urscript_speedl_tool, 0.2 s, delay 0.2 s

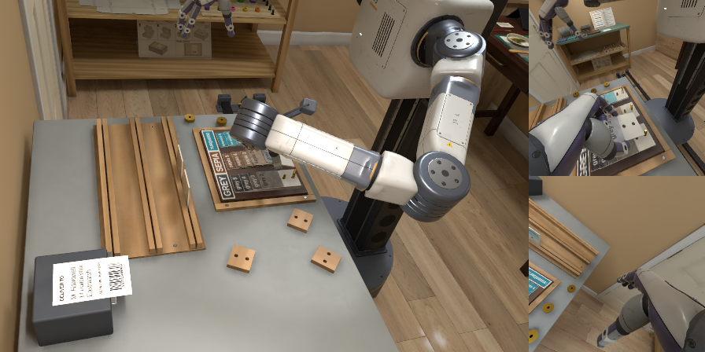R -47 539 1086, 0 100 0, -95 0 -30, 96, tips 15 -12 123, 21 106 124, 4 106 125, -13 107 122, -28 104 102. L 131 648 789, 42 90 13, 28 1 -96, 33, tips 15 -14 124, 15 -80 125, 6 -45 66, -10 -42 59, -21 -41 53. Camera 731, 11 67 74, 99 -17 0

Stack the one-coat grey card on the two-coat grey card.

speedl(in_tool([0.000, 0.000, 0.000, 0.00, 0.00, 0.00]), a=5) # right
rq_move(0) # right
set_thumb([0.000, 0.000, 0.000]) # right
set_index([0.000, 0.000, 0.000]) # right
set_middle([0.000, 0.000, 0.000]) # right
set_ring([0.000, 0.000, 0.000]) # right
set_little([0.000, 0.000, 0.000]) # right
speedl(in_tool([0.000, 0.011, 0.030, 0.02, 0.12, 0.00]), a=5) # left
rq_move(209) # left
set_thumb([0.000, 0.000, 0.000]) # left
set_index([0.000, 0.000, 0.000]) # left
set_middle([0.000, 0.000, 0.000]) # left
set_ring([0.000, 0.000, 0.000]) # left
set_little([0.000, 0.000, 0.000]) # left
